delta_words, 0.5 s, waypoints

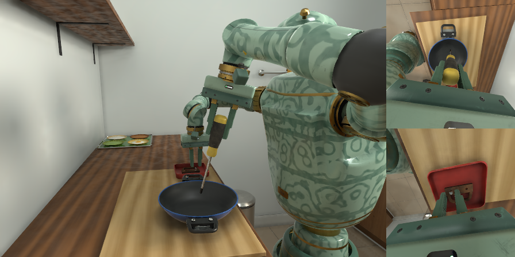R 7 331 969, 1 100 0, -98 1 -20, 20. L 56 121 583, -25 97 3, -95 -25 19, 29. Base. Camera 384, 0 19 98, 100 1 0

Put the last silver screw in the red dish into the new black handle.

R down 13 away 1 tipaway 0 L right 0 close 10 B500500500
